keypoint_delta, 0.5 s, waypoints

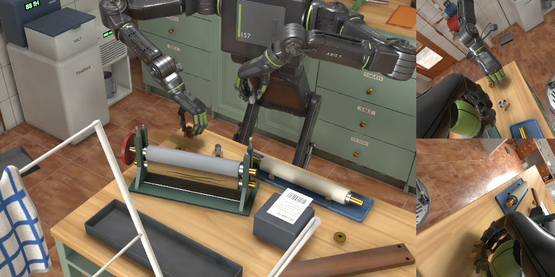R -54 960 1365, -9 98 -18, 95 3 -30, 26, tips 14 22 124, 20 64 125, 4 64 125, -13 60 122, -27 62 110. L 125 765 1260, 1 100 0, 91 -1 -42, 11, tips 15 -34 124, 21 -59 125, 4 -61 126, -12 -56 122, -27 -58 109. Base. Camera 1011, 0 59 81, 100 0 0

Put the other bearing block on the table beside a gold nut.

R496517502521500491492498501t503526493i500485495m501492497r500500500 L500500500490500505511500495t500492498i499502500m501507497r500500500l500500500 B500500500
